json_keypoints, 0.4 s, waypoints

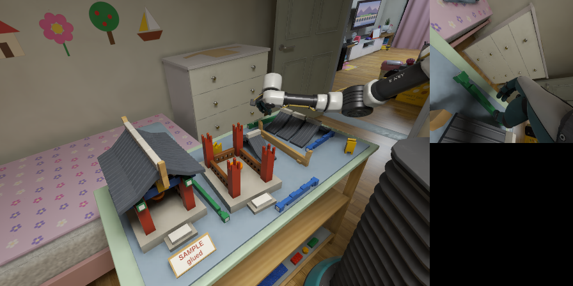R 396 -646 79, -37 -24 -90, 54 -84 0, 26, tips 15 26 124, 23 67 125, 6 68 125, -10 40 66, -22 39 60. Base. Camera 541 341 545, 11 -83 -55, -99 -8 -7
{"arm": {"points": [440.7, -617.6, 186.5, 383.8, -626.4, 78.7, 409.0, -665.3, 78.5], "thumb": [15.0, 26.2, 124.1], "index": [23.5, 67.2, 125.3], "middle": [6.3, 67.8, 125.4], "ring": [-10.0, 40.3, 65.8], "little": [-21.7, 38.9, 59.6]}, "base": [0.0, 0.0, 0.000]}

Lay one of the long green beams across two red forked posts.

{"arm": {"points": [436.7, -626.6, 174.2, 378.5, -635.0, 67.0, 402.5, -674.7, 67.2], "thumb": [15.2, 25.7, 124.1], "index": [23.6, 66.6, 125.3], "middle": [6.3, 67.2, 124.8], "ring": [-9.7, 40.3, 65.8], "little": [-20.9, 39.0, 59.5]}}
